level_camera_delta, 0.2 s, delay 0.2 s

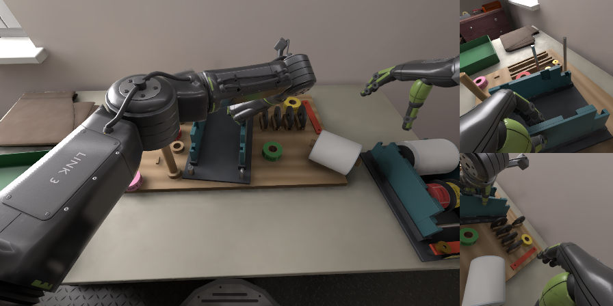R 352 326 388, -4 100 6, -43 -8 90, 96, tips 15 -12 123, 21 106 124, 4 106 126, -12 107 122, -28 105 102. L 40 429 481, 7 93 37, 100 -6 -4, 6, tips 16 -34 124, 25 -55 126, 7 -56 125, -10 -43 56, -22 -42 51. Base. Head 0 52. Camera 547, 0 78 62, 100 0 0

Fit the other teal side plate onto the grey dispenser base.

R500500500t500499500i500499500m500500500r500499500l500500499 L506500499501500507494t505473489i496514494m498512493r500501500l501501500 B500500500
